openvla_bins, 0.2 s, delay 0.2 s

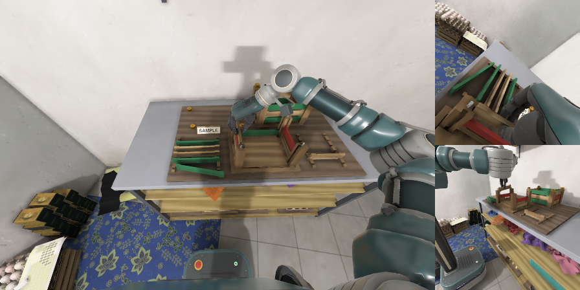R 82 -55 549, -3 60 80, -100 0 -4, 3, tips 14 38 124, 23 56 125, 6 56 125, -10 43 56, -22 42 51. Base. Camera 1359, -2 -63 -78

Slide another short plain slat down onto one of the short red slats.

128 128 129 125 128 129 0 128 128 128 128 128 128 128 128 128 128 128 128 128 128 128 128 128 128
